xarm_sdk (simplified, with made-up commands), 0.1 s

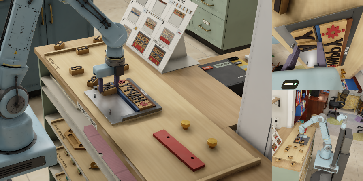R 435 -50 46, 0 1 -100, 100 0 0, 50. Camera -199 -1320 860, 43 75 -51, 88 -48 3
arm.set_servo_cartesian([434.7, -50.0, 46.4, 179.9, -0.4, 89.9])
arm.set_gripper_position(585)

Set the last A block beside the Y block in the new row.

arm.set_servo_cartesian([435.2, -47.5, 43.6, 179.9, -0.4, 89.8])
arm.set_gripper_position(469)
